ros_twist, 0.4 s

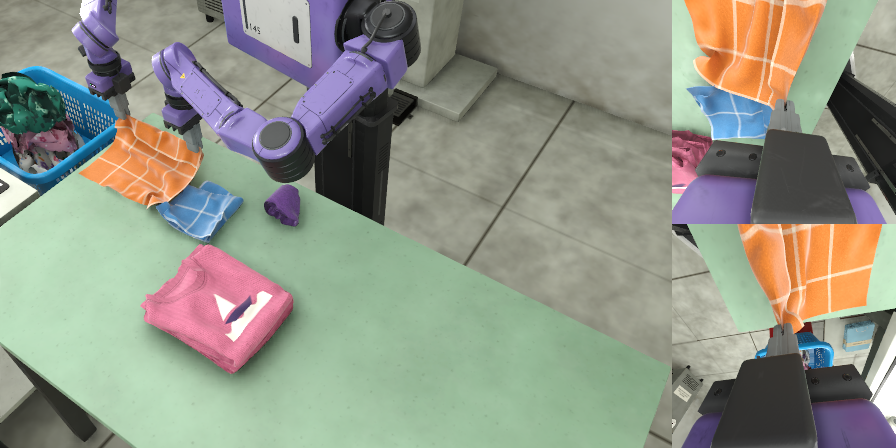R 348 -322 888, 0 0 -100, 99 14 0, 2. L 311 -101 891, 0 0 -100, -99 -15 0, 2. Base. Camera 878 828 1835, -48 -43 -76, -66 75 0

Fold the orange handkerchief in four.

right_twist: {linear: {x: -0.037, y: -0.003, z: -0.021}, angular: {x: 0.00, y: 0.00, z: 0.00}}
right_gripper: {position: 0.000}
left_twist: {linear: {x: -0.048, y: -0.004, z: -0.011}, angular: {x: 0.00, y: 0.00, z: 0.00}}
left_gripper: {position: 0.001}
cmd_vel: {linear: {x: 0.000, y: 0.000}, angular: {z: 0.000}}
